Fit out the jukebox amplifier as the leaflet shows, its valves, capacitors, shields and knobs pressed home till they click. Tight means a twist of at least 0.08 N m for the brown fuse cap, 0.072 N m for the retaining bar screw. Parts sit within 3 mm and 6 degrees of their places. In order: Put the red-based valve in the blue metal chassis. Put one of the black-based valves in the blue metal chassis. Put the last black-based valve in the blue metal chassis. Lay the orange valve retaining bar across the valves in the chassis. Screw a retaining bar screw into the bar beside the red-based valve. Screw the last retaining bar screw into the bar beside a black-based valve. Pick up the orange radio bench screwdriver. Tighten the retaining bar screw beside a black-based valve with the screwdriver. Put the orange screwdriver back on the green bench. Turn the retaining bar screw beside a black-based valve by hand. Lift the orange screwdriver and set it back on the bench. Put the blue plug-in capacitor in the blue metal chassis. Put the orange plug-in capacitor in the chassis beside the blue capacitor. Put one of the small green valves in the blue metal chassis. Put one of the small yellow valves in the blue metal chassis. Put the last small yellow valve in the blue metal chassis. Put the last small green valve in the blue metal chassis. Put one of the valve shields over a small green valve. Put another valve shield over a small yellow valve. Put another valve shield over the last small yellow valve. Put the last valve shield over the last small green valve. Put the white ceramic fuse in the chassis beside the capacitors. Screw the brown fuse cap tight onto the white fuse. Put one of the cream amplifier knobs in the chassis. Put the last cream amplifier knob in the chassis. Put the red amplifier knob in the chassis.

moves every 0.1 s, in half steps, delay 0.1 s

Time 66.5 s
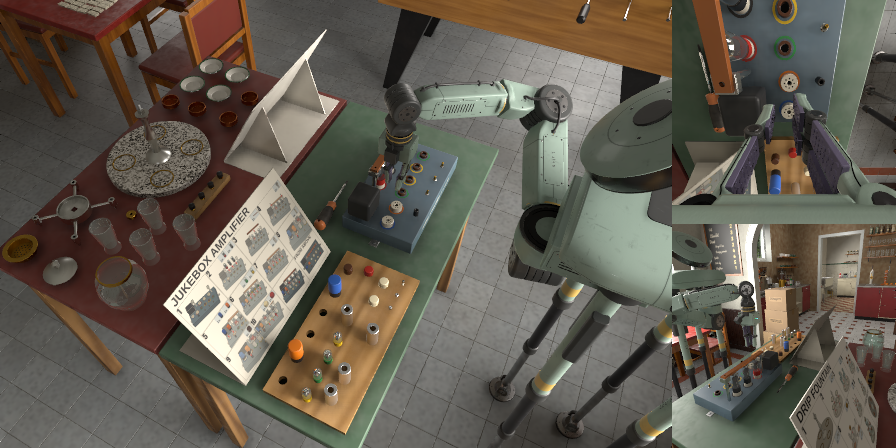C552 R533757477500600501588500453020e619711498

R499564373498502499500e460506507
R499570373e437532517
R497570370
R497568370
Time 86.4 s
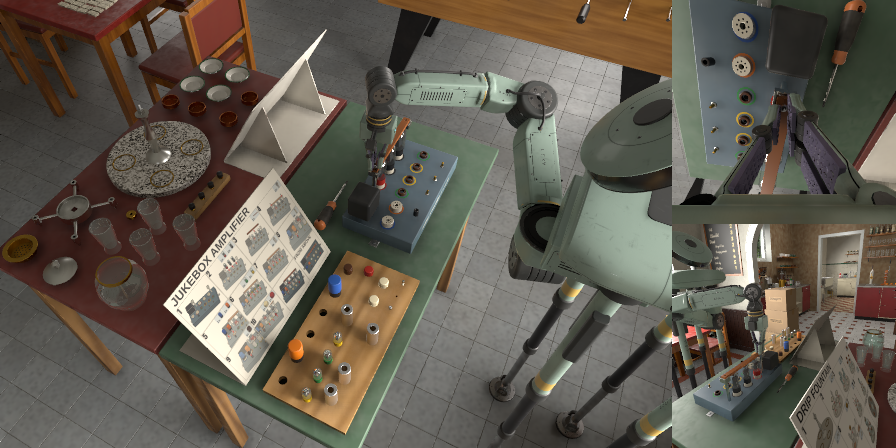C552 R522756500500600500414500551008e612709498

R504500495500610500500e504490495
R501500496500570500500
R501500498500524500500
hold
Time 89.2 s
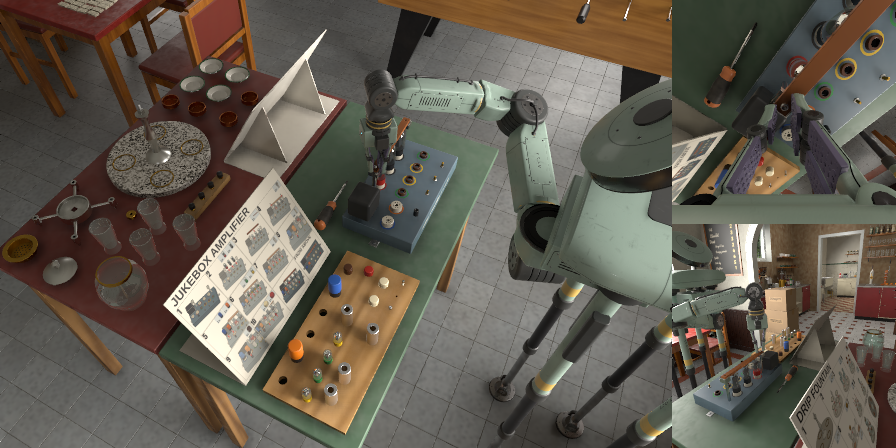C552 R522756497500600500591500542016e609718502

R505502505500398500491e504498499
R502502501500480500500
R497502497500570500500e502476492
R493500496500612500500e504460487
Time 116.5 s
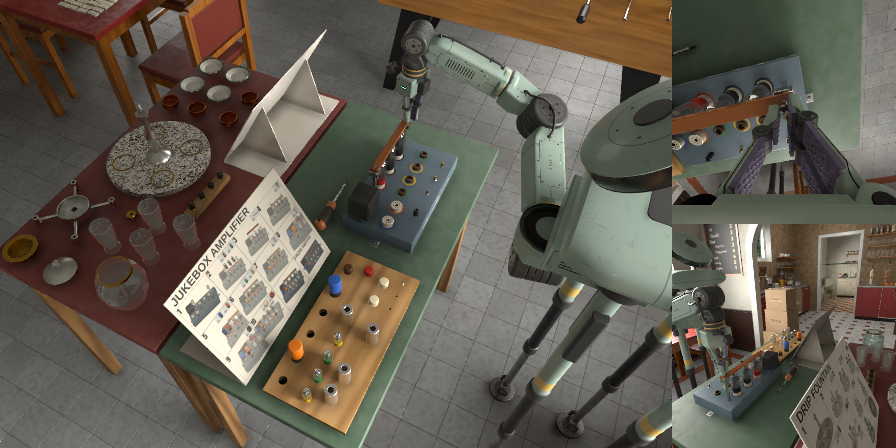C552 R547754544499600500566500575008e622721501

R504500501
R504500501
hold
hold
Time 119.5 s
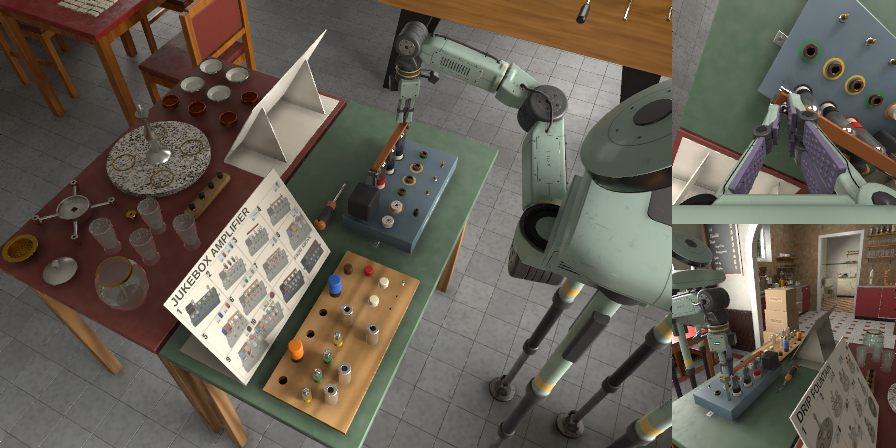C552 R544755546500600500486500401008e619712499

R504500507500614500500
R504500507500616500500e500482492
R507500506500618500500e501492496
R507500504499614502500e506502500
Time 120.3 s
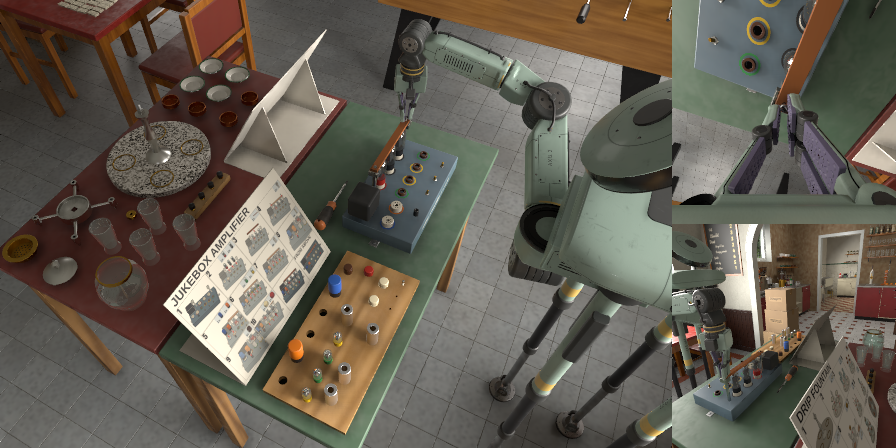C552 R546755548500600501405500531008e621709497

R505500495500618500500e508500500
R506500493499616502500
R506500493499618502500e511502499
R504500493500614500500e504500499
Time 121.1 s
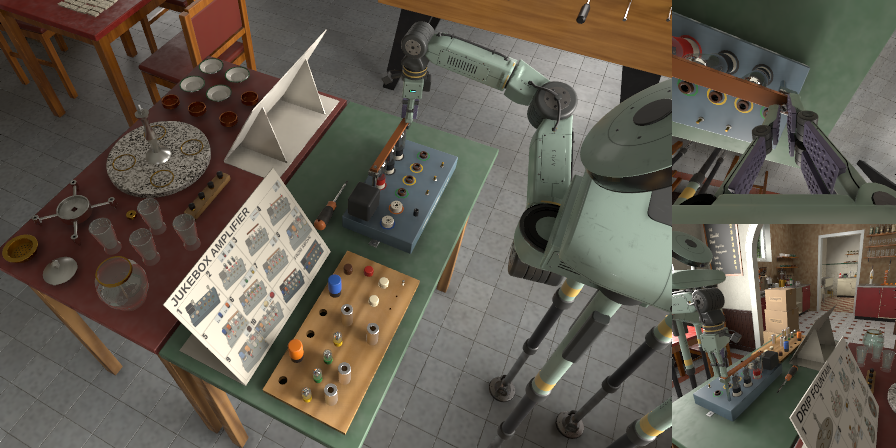C552 R548756545500600501515499599008e623708496

hold
hold
R499500504500450500510
R496500505500400500508e495520509
R494502507500382500500
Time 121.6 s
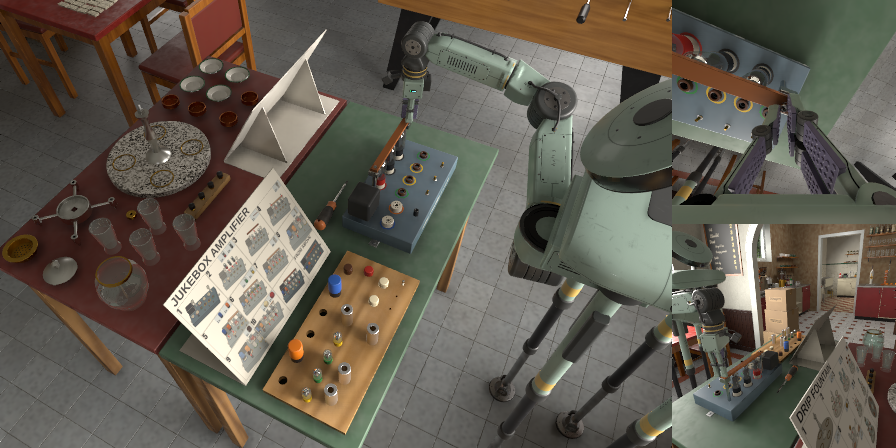C552 R548755546500600501489499599010e623711498

R496500505501384498500e493520509
R496500505501380498500
R495500505500378500500e493516509
R493502502500382500500
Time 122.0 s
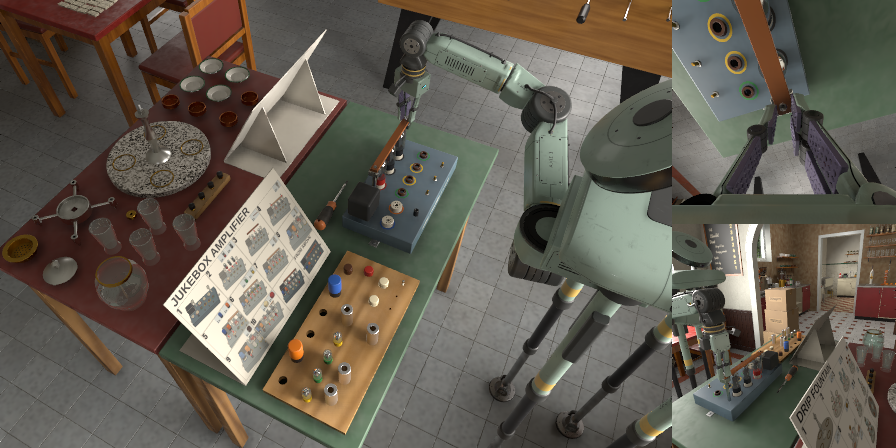C552 R547755547500600501416499554016e621715500

R494500500501384498500e492514506
R494500498501382498500
R494500498500378500500e495514505
R496500499500382500500
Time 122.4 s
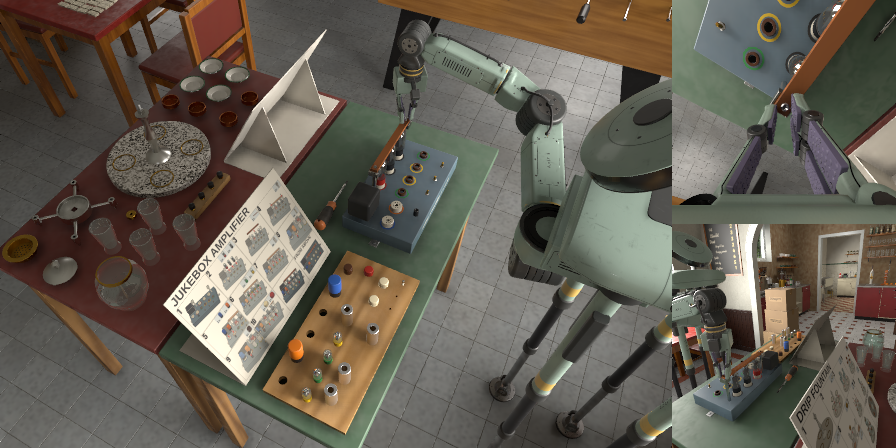C552 R545755547500600500405500468016e620718501

R495500496501382498500e495512505
R495500495501382498500
R497500495501380498500e502494499
R498502493500380500500e505486495
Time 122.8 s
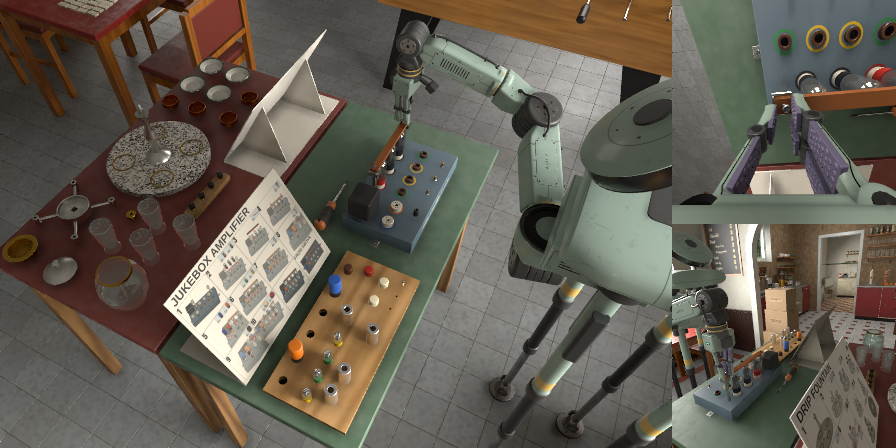C552 R544756546500600500466500406016e619720502

R500500494500380500500
R502500494500382500500e504506501
R504502495501384498500e506500500
R505500495501382498500e509490496
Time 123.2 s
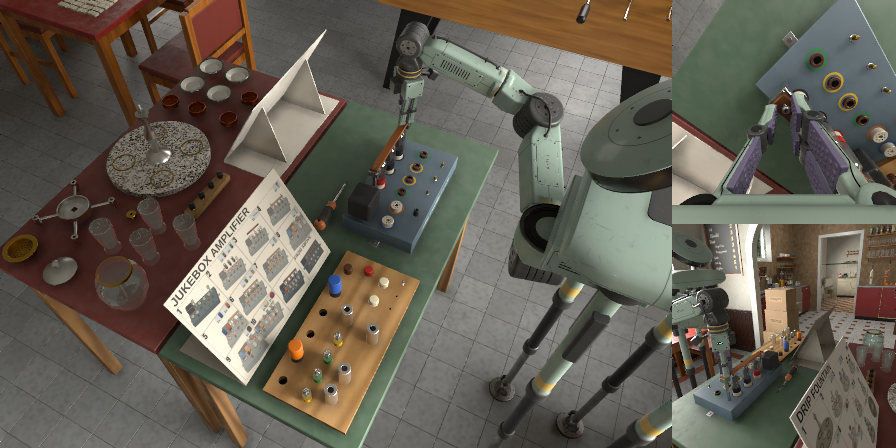C552 R544756545500600501553501415016e620720501

R505500497500382500500e509494496
R507500498500384500500
R507502498500382500500e506508502
R506500500500382500500e507488496
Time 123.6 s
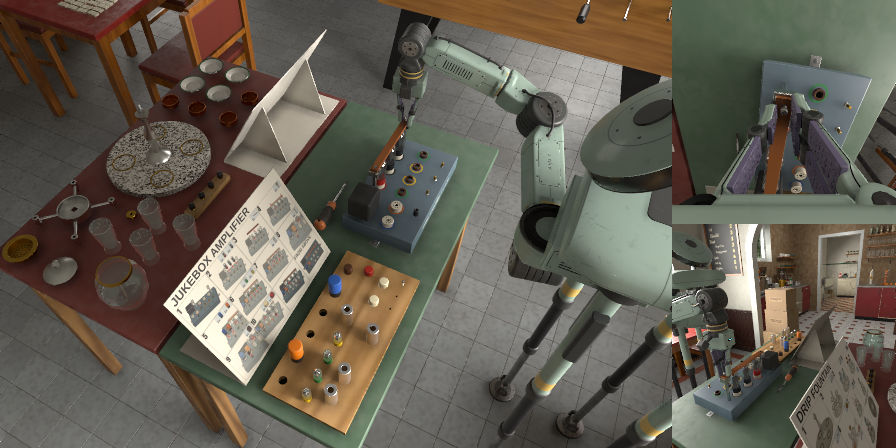C552 R546756544500600501599500489016e622720501

R506500502501398498491
R500500500500480500500e501492498
R494502498500570500500
R494500500500612500500e495482495
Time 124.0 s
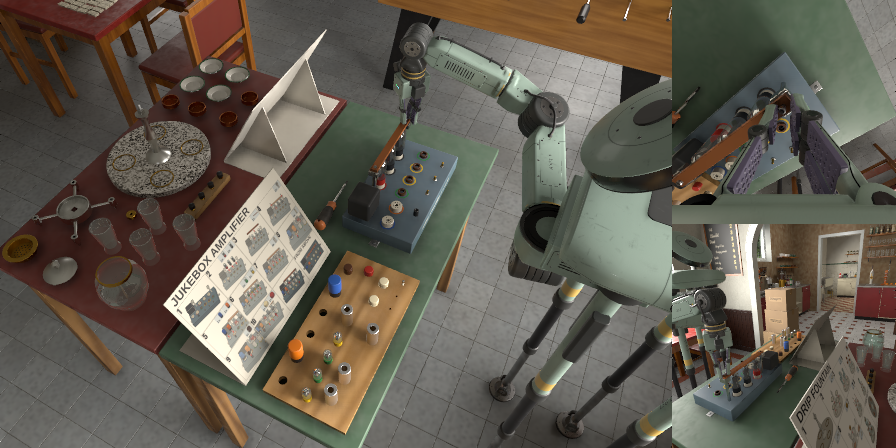C552 R546756544500600501596500527009e622718500

R494500500500622500500
R495500503499620502500e495480495
R495500503499620502497
R496500505500620500500e496478493
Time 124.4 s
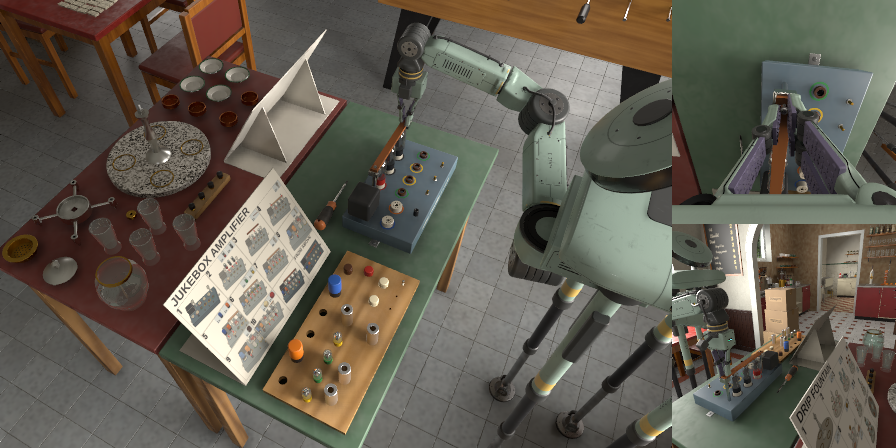C552 R545756544500600500581501442008e621714499

R496500505500618500500
R496500505499620502504e496480493
R498500506499618502500
R500500506500620500500e496482493
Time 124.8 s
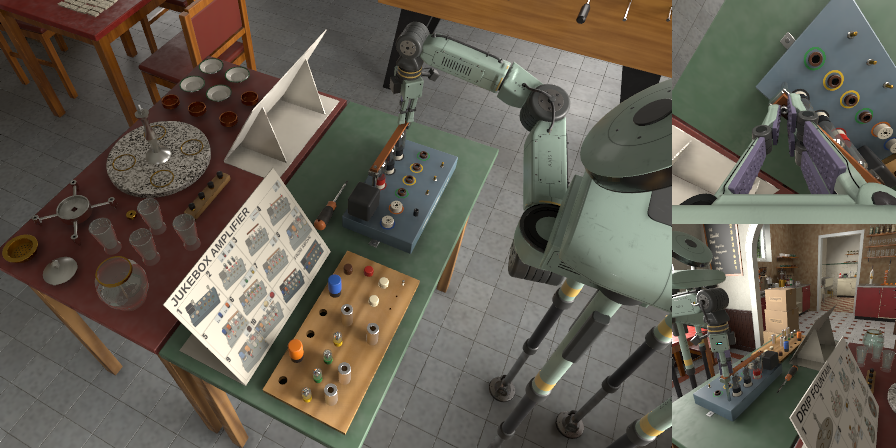C552 R544756545500600500505500400008e620710498

R502502507500620500500e498498499
R503502505500620500500
R505502505499620502500
R505502504500620500500e504502499
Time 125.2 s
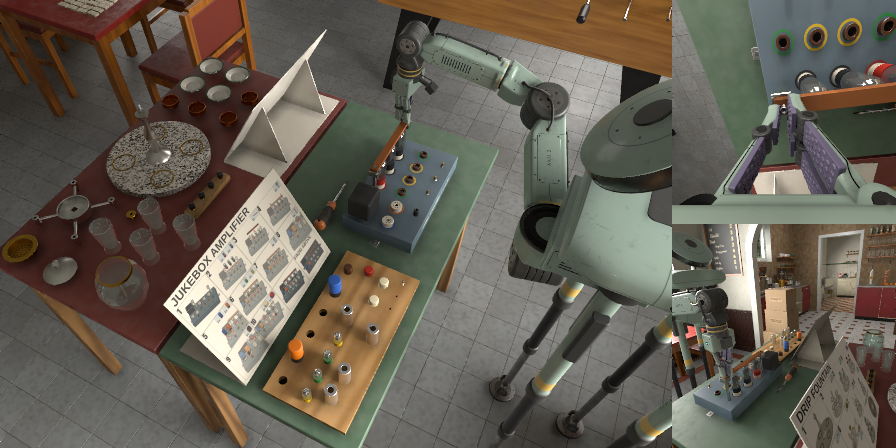C552 R545756547500600500425500434008e619709497

R505502504500618500500
R506502502500620500500e506504500
R506500502502618501500
R506500500502620501500
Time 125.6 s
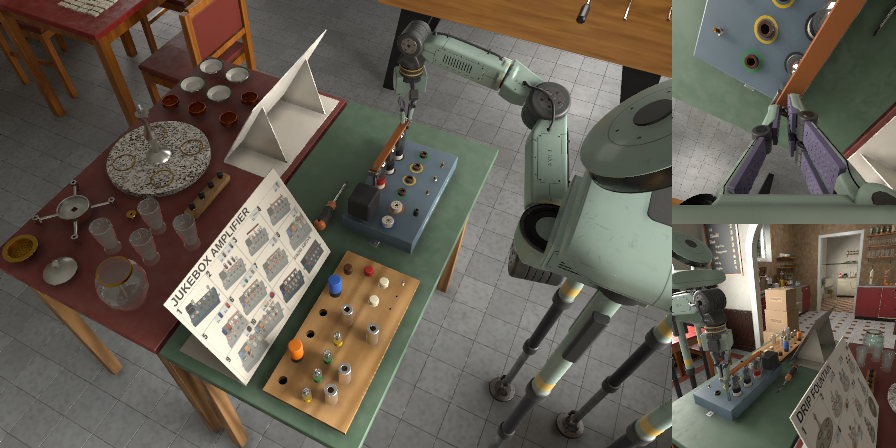C552 R546756547500600500402500518008e620709497

R507500498500618500500e508502500
R505500495499620502500
R504502495499618502500
R502502494500620500500e504502499
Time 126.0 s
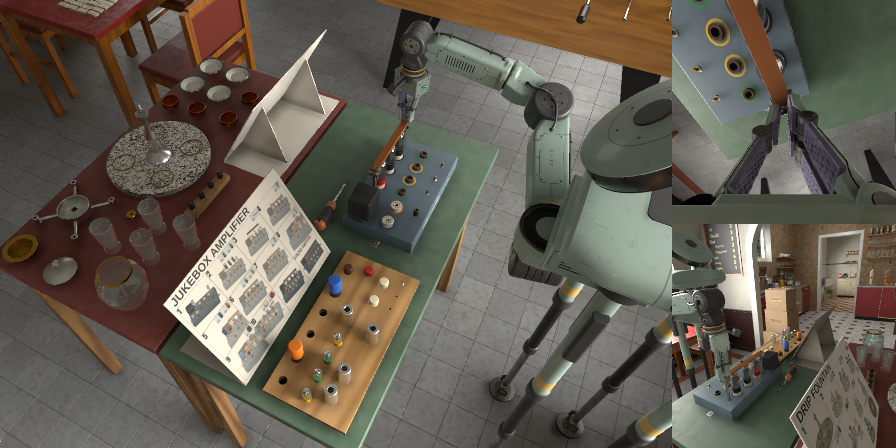C552 R547756546499600501453499588008e622708497

R502502494500608500500
R501502496500566500500
R501502498500526500500
hold
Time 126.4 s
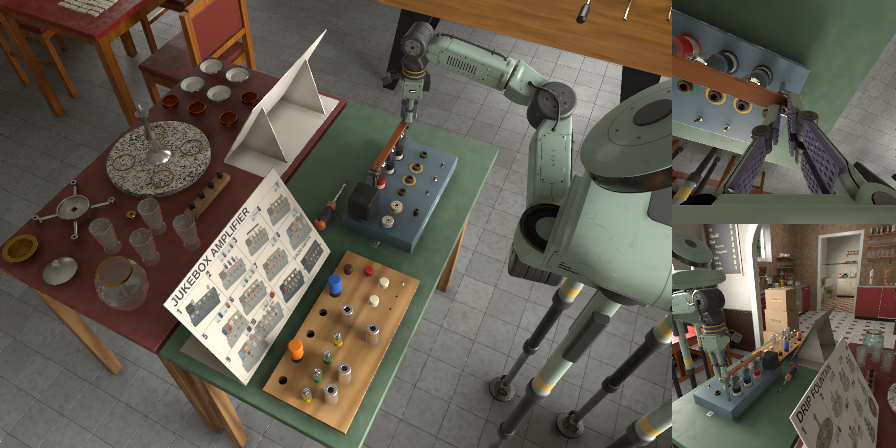C552 R547756545500600501515499599008e623708497

hold
R499502502498448499510
R498502506499398498508e495520509
R498502506501382498500
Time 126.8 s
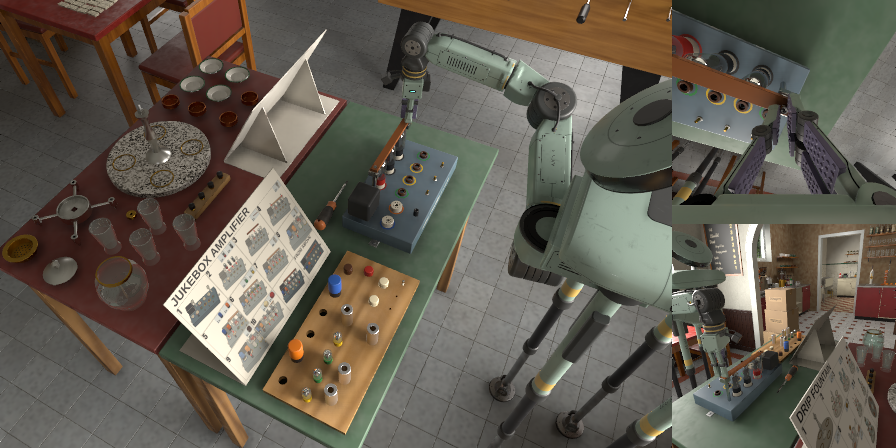C552 R547756546500600500490499599011e622711498

R498502506501382498500e495520509
R496502505500382500500
R496502505500382500500e493520509
R495502505501382498500
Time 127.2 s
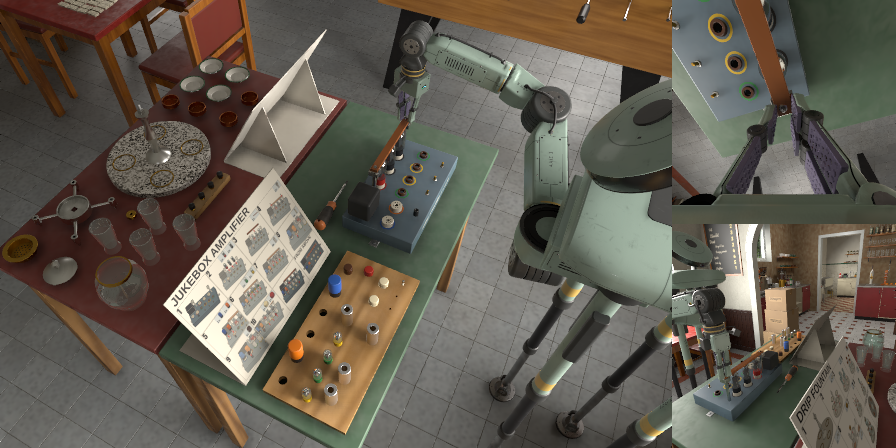C552 R547756547499600500416499555016e621715500

R493502502501380498500e492514506
R494502500500382500500
R494502498500382500500e495512505
R495502496501380498500
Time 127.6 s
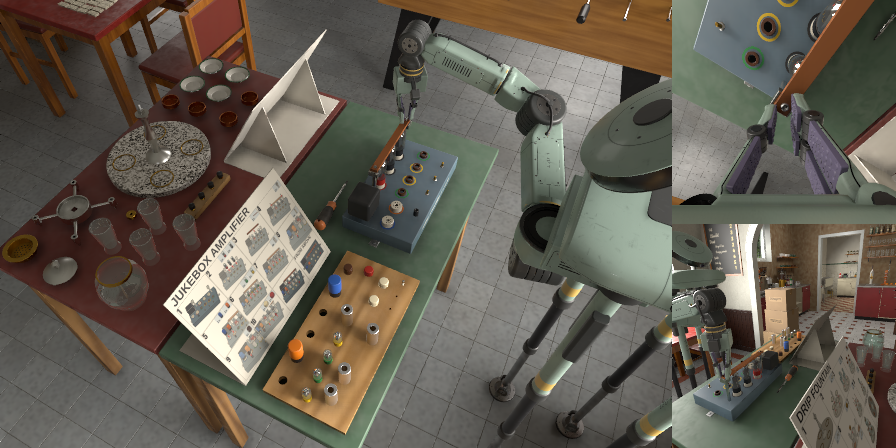C552 R545756547499600500405499468016e620719501

R495502495501380498500e497510503
R495502495500382500500
R497502495502382499500e503492497
R499502496501380498500e505486495
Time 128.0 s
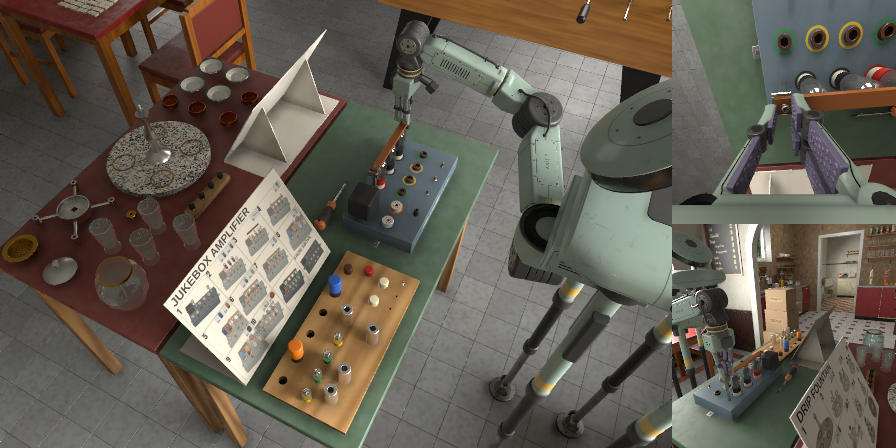C552 R544756546500600500466500406016e619720501

R502502494501380498500
R502502494500378500500e505512504
R504502495500382500500e509496498
R505502495501384498500e510488494
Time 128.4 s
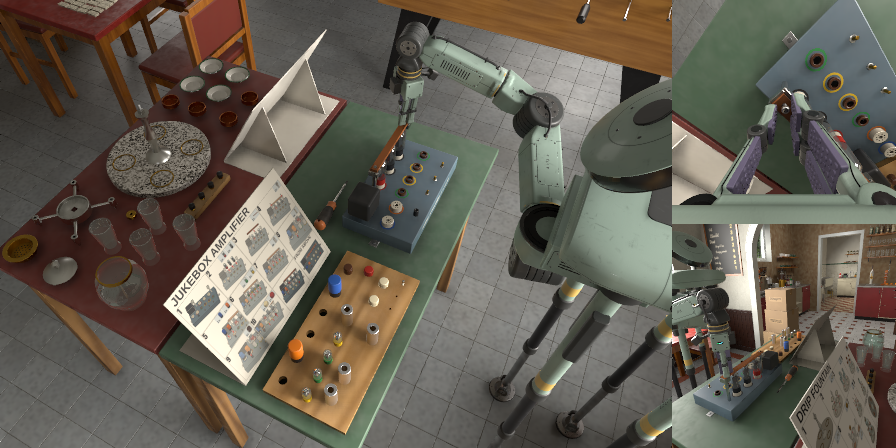C552 R544756545500600501552501415016e620720501

R507502498501380498500e507498498
R507502498500380500500
R506500500500382500500e506498500
R506502500501382498500e508484494
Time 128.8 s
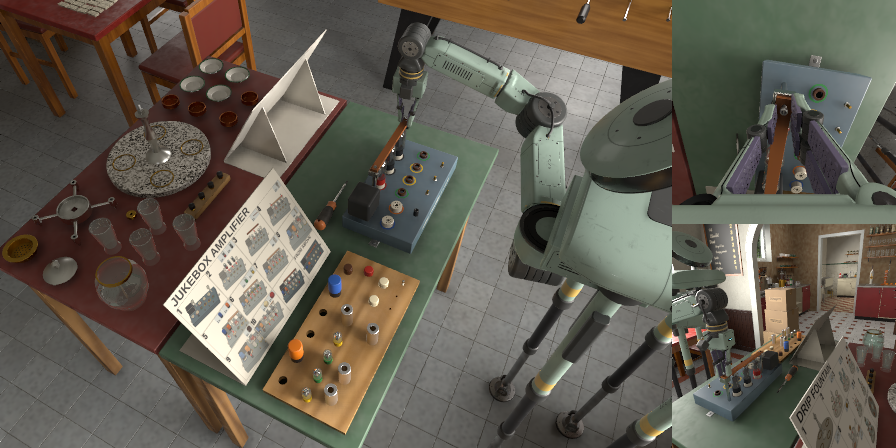C552 R546756544499600500599501488016e622720501

R504502501501398498491
R500502500500478500500e500498500
R496502499499570502500
R496500501500612500500e497482495
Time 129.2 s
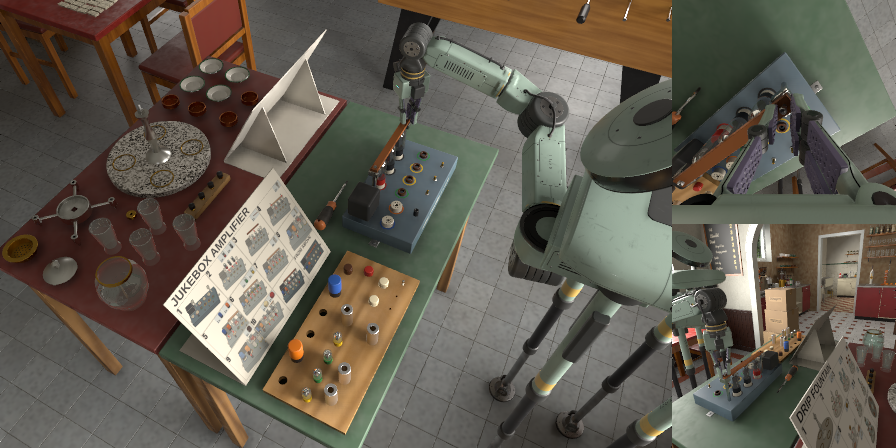C552 R546756544500600501596500527009e622719501

R494500500500620500500
R493500502500618500500e495480495
R495500503499622502497
R495500505499620502500e496480493
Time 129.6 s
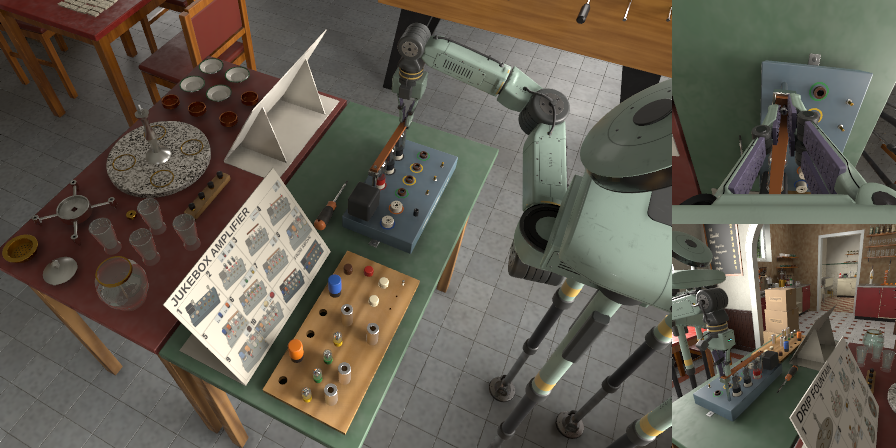C552 R545756544500600501582500442008e621715499

R496500505500620500500
R496500505500620500500e494478492
R498500506500620500500
R500500506499622502500e496478491
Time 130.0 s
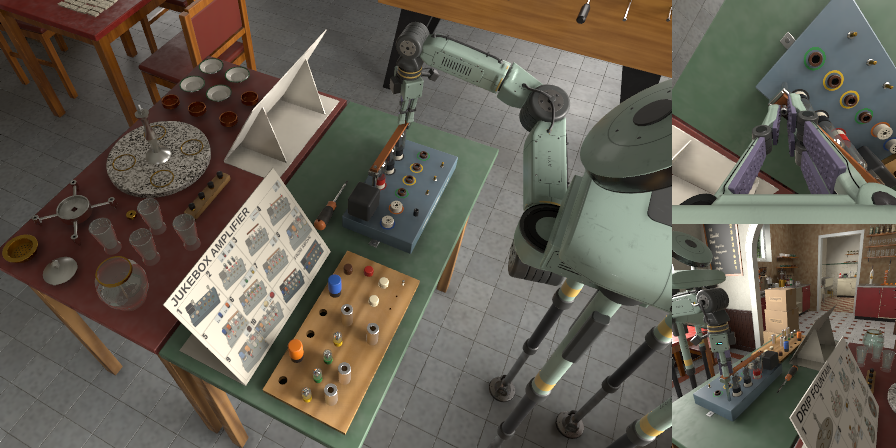C552 R544756546500600501506501400008e620710498

R502500507499620502500e499494498
R505500505500618500500
R505502505500618500500
R505500504500620500500e504504501
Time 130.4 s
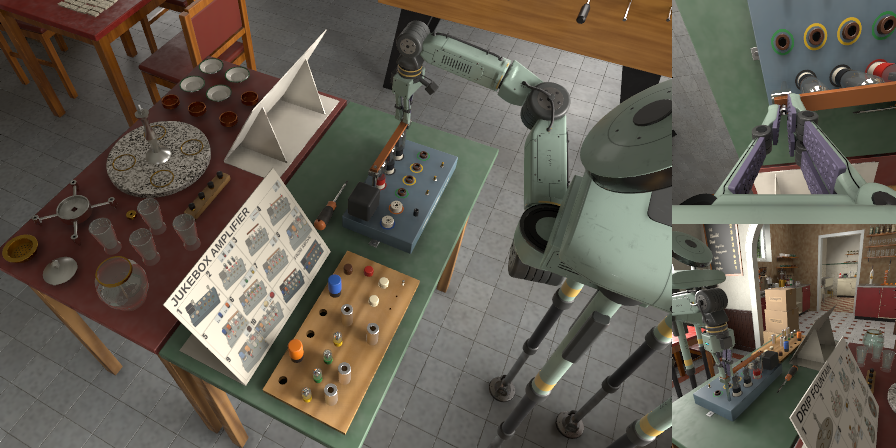C552 R545756547500600500425500434008e619709497

R506500502500620500500
R506502502499616502500
R506500500501618502500e508502500
R507500498500618500500
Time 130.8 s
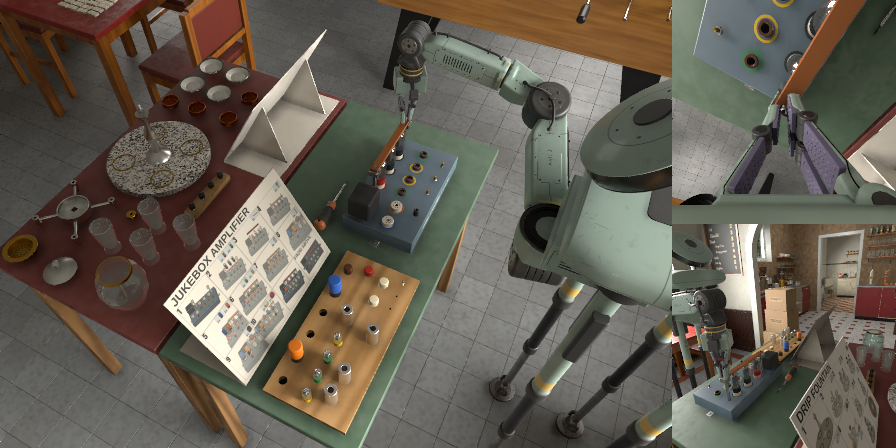C552 R546756547500600501402499518008e621709497

R505502497500618500500e506504502
R504500495500620500500
R504502495499618502500
R502502494499620502500
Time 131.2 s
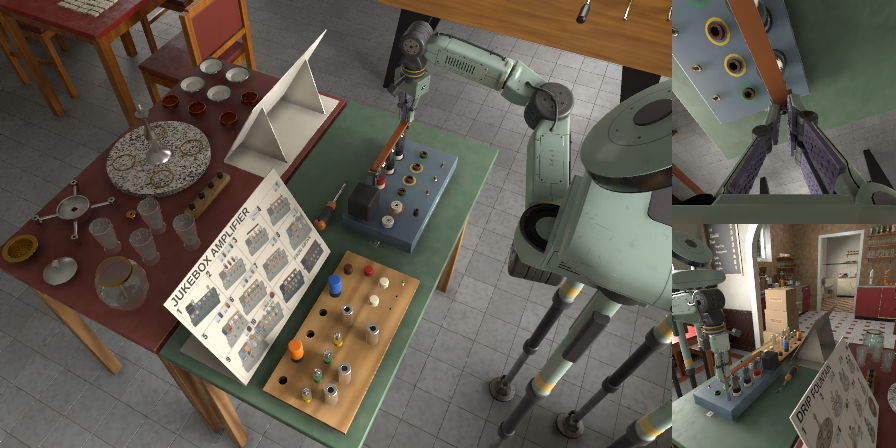C552 R547756546500600501453499588008e622709497

R502502494500612500500e502498499
R501502498500570500500
R500502500500522500500
hold
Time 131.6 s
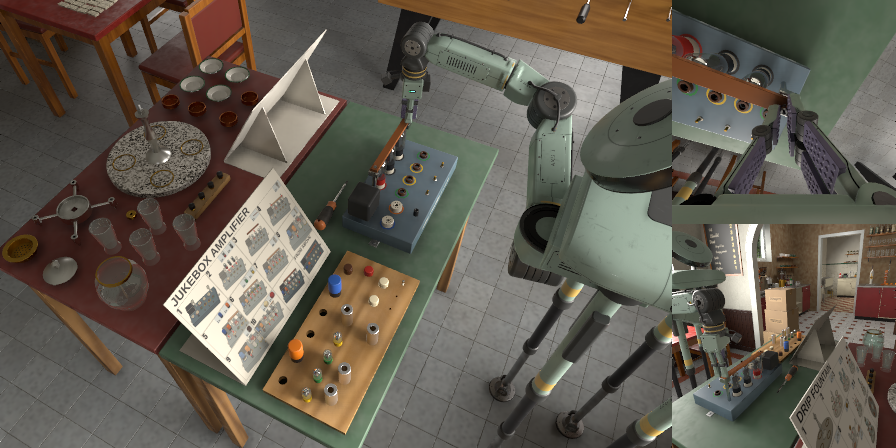C552 R547756545500600501515499599008e623708497

hold
R499500504500450500508
R500500506500400500500
R498502506501384498500e495520509
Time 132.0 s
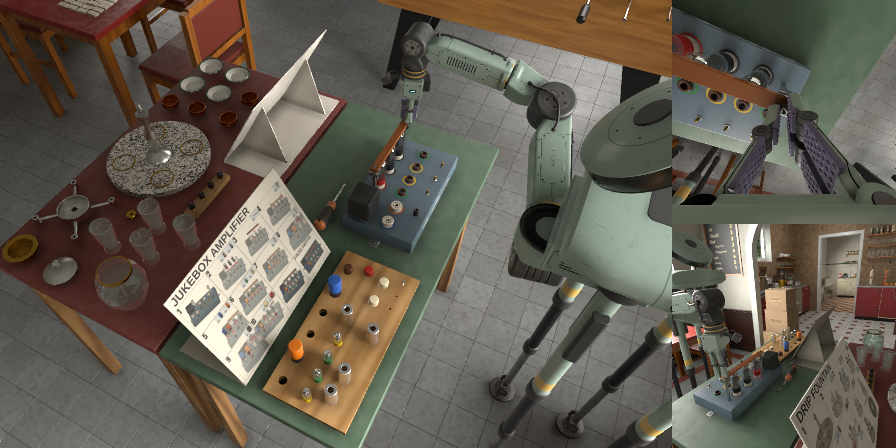C552 R547756546500600500490499600009e623711498

R496502505501380498500
R496502505501380498500e493520509
R496502505500380500500
R495502503500382500500e494516507
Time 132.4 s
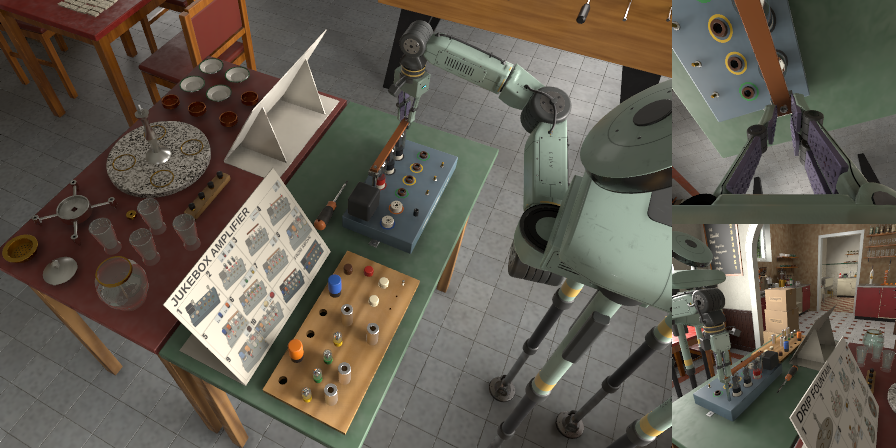C552 R547756547500600501416500555016e621716500

R493502502501380498500
R493502502501382498500e492514506
R494502498500380500500
R495502496500380500500e499514504
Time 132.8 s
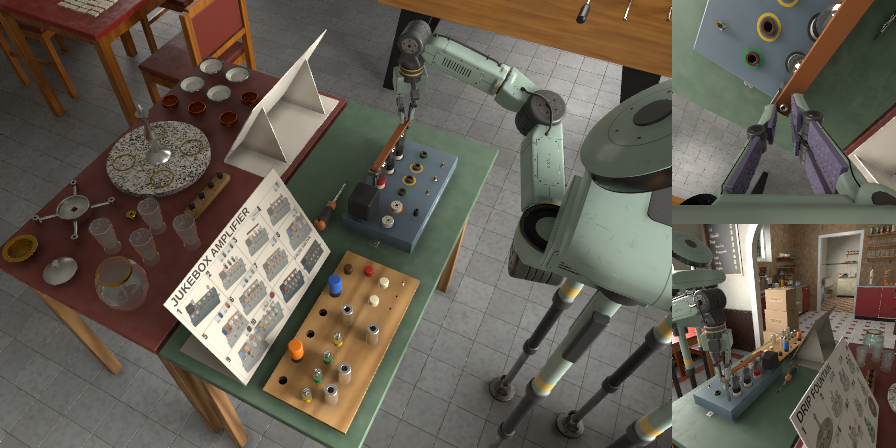C552 R545756547500600500405500468016e619719501

R495502496501382498500
R497502495501382498500e497510503
R497502495501380498500e503490497
R500502494500380500500e505486495
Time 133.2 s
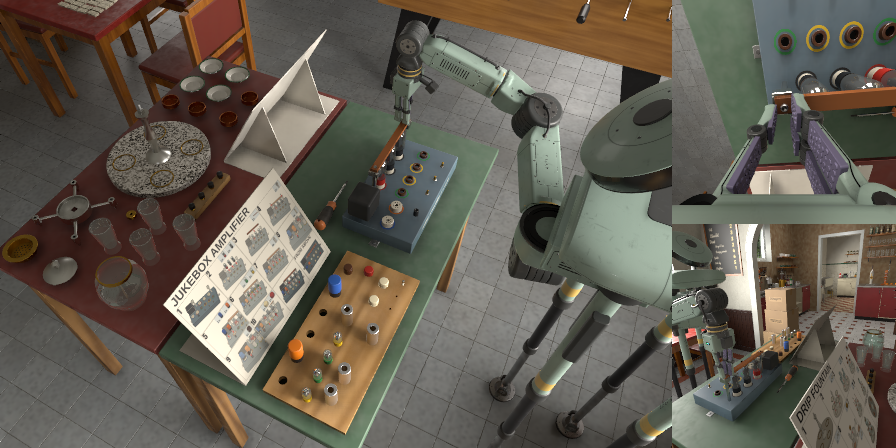C552 R544756546500600500465500406016e619720501

R502502494500380500500
R502502494500380500500e505512504
R502502494501380498500e507496498
R505502495501382498500e510488494
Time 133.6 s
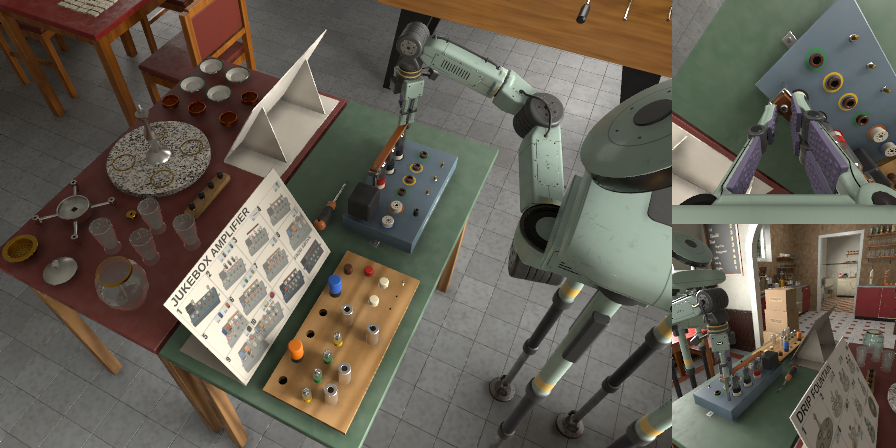C552 R544756545500600500553500415016e620720501

R507502498500382500500e509498498
R506502500500380500500
R506502500500380500500e509502498
R506502500500382500500e507486496
